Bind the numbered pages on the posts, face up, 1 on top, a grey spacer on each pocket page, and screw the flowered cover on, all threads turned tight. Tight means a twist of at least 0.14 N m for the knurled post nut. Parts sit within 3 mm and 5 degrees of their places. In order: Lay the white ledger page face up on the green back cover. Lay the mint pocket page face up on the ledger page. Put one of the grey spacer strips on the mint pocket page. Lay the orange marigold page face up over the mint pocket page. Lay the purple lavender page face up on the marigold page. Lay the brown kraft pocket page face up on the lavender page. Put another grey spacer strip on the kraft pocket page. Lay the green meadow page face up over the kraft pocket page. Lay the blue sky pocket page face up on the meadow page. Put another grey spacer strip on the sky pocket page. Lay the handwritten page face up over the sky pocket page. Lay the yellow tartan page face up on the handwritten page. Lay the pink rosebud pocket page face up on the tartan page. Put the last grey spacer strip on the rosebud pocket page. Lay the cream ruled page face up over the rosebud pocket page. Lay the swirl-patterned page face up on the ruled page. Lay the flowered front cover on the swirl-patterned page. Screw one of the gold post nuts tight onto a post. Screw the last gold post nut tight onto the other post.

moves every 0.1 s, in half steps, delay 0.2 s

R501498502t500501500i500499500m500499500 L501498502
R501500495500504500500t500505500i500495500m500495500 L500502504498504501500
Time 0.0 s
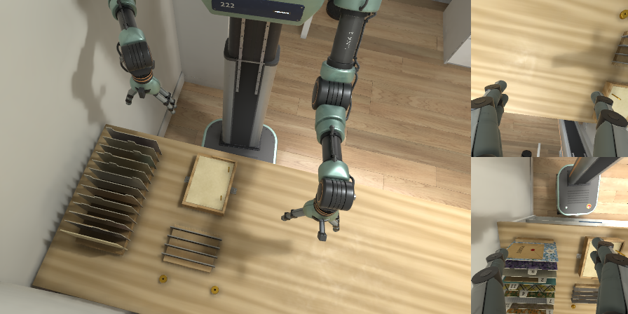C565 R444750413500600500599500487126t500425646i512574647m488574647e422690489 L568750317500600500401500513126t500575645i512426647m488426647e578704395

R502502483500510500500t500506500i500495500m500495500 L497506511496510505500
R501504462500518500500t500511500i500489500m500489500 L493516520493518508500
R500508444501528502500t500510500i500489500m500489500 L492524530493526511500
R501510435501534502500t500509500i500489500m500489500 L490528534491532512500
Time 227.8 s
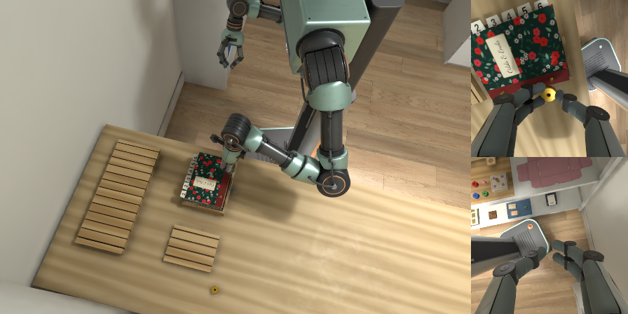C565 R509787487491592461407506535008t500487646i512512646m488512647e592751516 L511779373499600497555503583013t500516645i512486646m488486646e585742349

hold
hold
L499502503
L499506505
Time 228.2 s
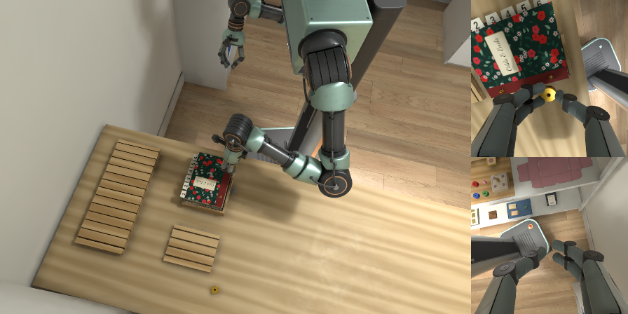C565 R510787487491592461407506535008t500487646i512512646m488512647e592751516 L512779373499600497555503583013t500516645i512486646m488486646e585741349

L497508506
L494506506
L494506506
L494508506
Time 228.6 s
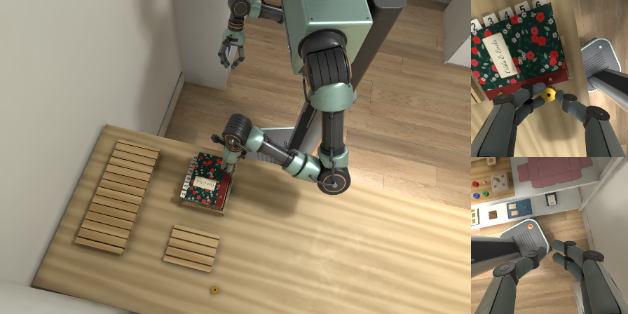C565 R510787487491592461407506535008t500487646i512512646m488512647e592751516 L512780373499600497555503583013t500516645i512486646m488486646e585744352

L495508507
L497506506
L496508505
L496508505
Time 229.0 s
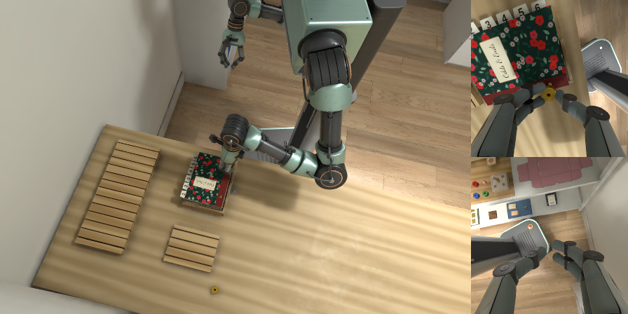C565 R510787487491592461407506535008t500487646i512512646m488512647e592751516 L510782374499600497555503583013t500516645i512486646m488486646e584747358

L496508505
L499508503
L501510502
L501510502
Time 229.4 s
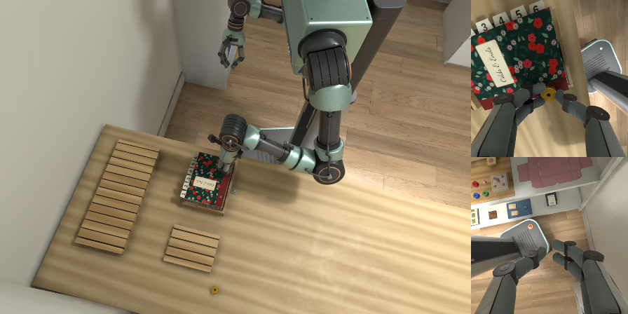C565 R510787487491592461407506535008t500487646i512512646m488512647e592751516 L509784375499600497555503583013t500516645i512486646m488486646e584750362

L501508502
L500504500
hold
hold
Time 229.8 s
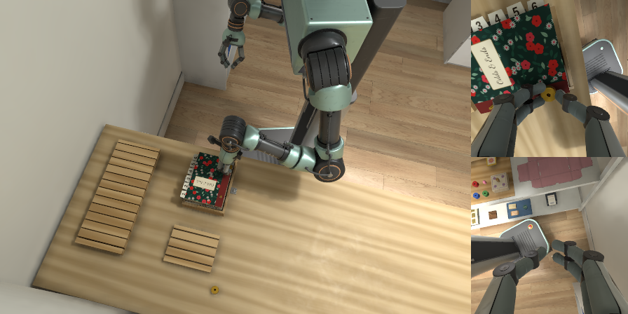C565 R510787487491592461407506535008t500487646i512512646m488512647e592751516 L509786375499600497555503583013t500516645i512486646m488486646e585750364

L500500500500528500500
L500500500500560500500
L500500500500588500500
L500500500500604500500
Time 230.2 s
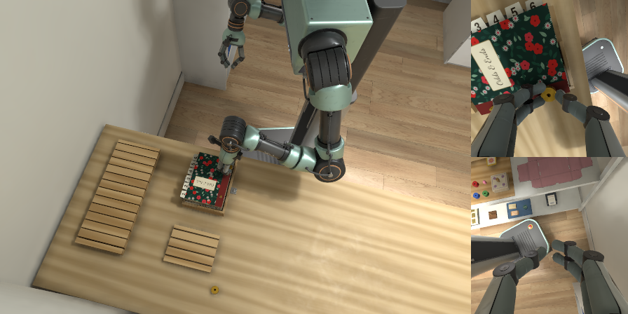C565 R510787487491592461407506535008t500487646i512512646m488512647e592751516 L509786375499600497557503582013t500516645i512486646m488486646e585750363

L500502500500614500500
L500502500500616500500
L499500498500618500500
L499500498500618500500
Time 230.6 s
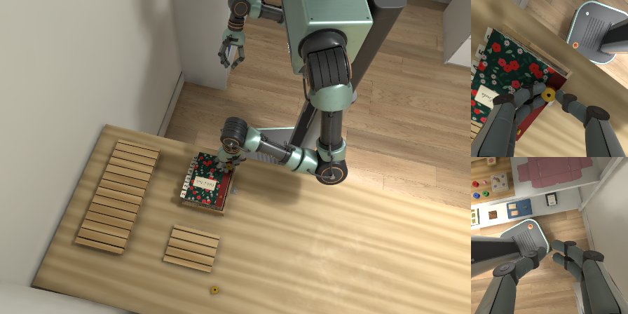C565 R510787487491592461407506535008t500487646i512512646m488512647e592751516 L509787375497600499598503520013t500517645i512486646m488486646e586748361

L499502498500616500500
L499502498500616500500
L497500499500616500500
L497500499500618500500
